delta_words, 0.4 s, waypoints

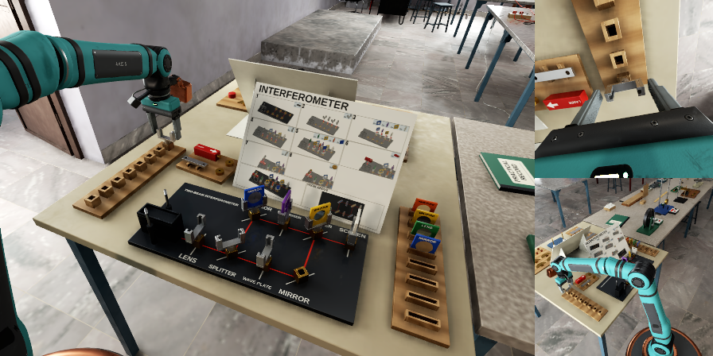R -309 507 892, 0 100 1, -92 0 40, 80. Base. Camera 580, 2 61 79, 100 -3 0

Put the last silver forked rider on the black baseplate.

R left 1 down 14 near 1 close 40 B500500500
